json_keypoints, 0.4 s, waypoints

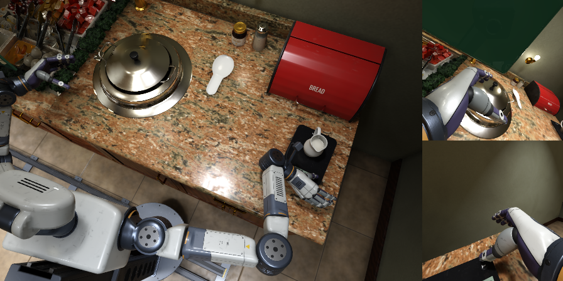R 356 -745 77, 17 -77 -61, -78 -49 39, 90, tips 15 -6 124, 21 100 126, 4 100 125, -12 100 122, -28 99 105. L 536 238 263, 23 -92 -32, -97 -22 -8, 96, tips 15 12 123, 21 -106 124, 4 -106 125, -13 -107 122, -28 -104 102. Base. Camera 98 -419 1077, 33 11 -94, 22 -98 -4
{"right": {"points": [335.3, -652.7, 150.8, 399.3, -718.2, 55.6, 313.2, -772.0, 98.7], "thumb": [15.0, -5.7, 124.3], "index": [21.4, 99.7, 125.5], "middle": [3.8, 99.6, 125.4], "ring": [-12.3, 99.7, 121.8], "little": [-27.8, 99.4, 105.0]}, "left": {"points": [508.1, 348.3, 301.7, 479.8, 225.4, 258.4, 592.6, 251.0, 267.4], "thumb": [15.0, 12.0, 123.1], "index": [21.1, -105.6, 124.2], "middle": [4.0, -106.2, 125.3], "ring": [-12.6, -106.9, 121.5], "little": [-28.2, -104.4, 102.2]}, "base": [0.0, 0.0, 0.000]}

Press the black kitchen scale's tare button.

{"right": {"points": [336.7, -653.4, 150.6, 400.7, -719.0, 55.5, 314.6, -772.7, 98.5], "thumb": [14.9, -6.0, 124.3], "index": [21.4, 100.2, 125.7], "middle": [3.7, 99.4, 125.4], "ring": [-12.2, 100.2, 121.8], "little": [-27.8, 99.5, 104.9]}, "left": {"points": [508.1, 348.2, 301.8, 479.8, 225.4, 258.4, 592.6, 251.0, 267.4]}, "base": [0.0, -0.1, 0.000]}
